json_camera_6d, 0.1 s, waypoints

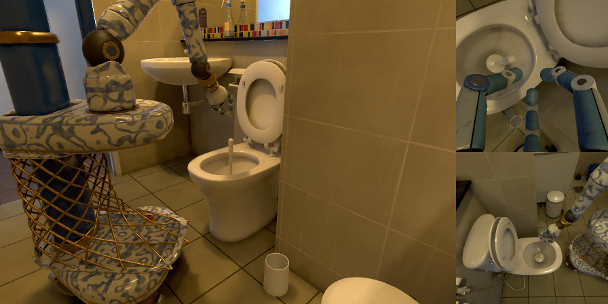R -3 -179 1222, 39 53 75, 90 -8 -42, 28, tips 0 -23 146, 19 11 146, -19 11 146. Camera 940, -1 -93 -36
{"arm": {"position": [-0.003, -0.179, 1.222], "rotation": [0.164, -0.846, 0.507, 0.905, -0.075, -0.420], "gripper": 0.028, "thumb": [0.000, -0.023, 0.146], "index": [0.019, 0.011, 0.146], "middle": [-0.019, 0.011, 0.146]}}

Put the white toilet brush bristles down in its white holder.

{"arm": {"position": [-0.006, -0.138, 1.251], "rotation": [0.166, -0.816, 0.553, 0.910, -0.089, -0.405], "gripper": 0.031, "thumb": [0.000, -0.024, 0.147], "index": [0.021, 0.012, 0.147], "middle": [-0.021, 0.012, 0.147]}}
